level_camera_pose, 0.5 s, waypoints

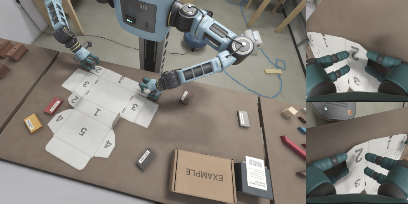R -310 672 557, 51 82 -25, 74 -57 -36, 32, tips 19 -26 110, 19 23 109, -19 23 109, -19 -26 110. L -3 672 409, -51 82 24, 74 57 -36, 32, tips 19 25 110, 19 -23 109, -19 -23 109, -19 25 110. Base. Camera 1489, 5 89 45, 100 -6 0
R422668389551582475574443464032t500500500i500500500m500500500r500500500 L499668352449582524574557464032t500500500i500500500m500500500r500500500 B500500500

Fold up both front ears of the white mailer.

R430656386551582475574443464028t500504499r500504499 L492656356448582525574557464029t500496499r500497499
